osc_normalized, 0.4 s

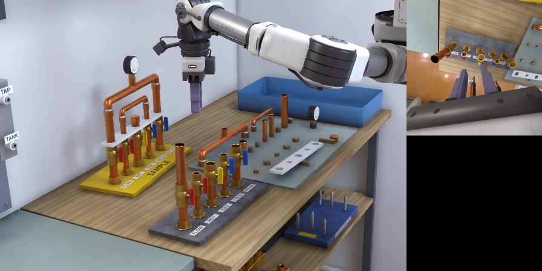R 637 268 281, 1 0 -100, 43 -90 0, 27. Base. Camera -157 1541 756, 49 -80 -34, -86 -51 -4

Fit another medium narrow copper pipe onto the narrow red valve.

[0.075, -0.561, -0.183, 0.000, 0.000, 0.000, 0.50, 0.000, 0.000, 0.000]
